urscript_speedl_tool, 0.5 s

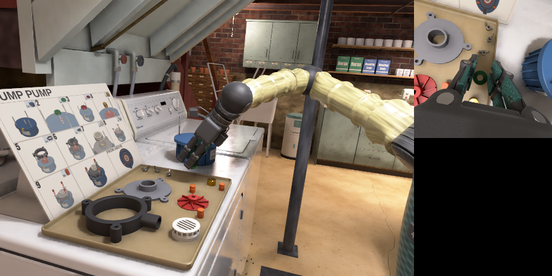R -34 266 818, -51 83 21, 36 -1 93, 30. Camera 342, 2 24 97, 100 -7 0

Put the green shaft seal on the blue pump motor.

speedl(in_tool([0.130, 0.109, -0.132, -0.04, 0.00, 0.04]), a=5)
rq_move(205)
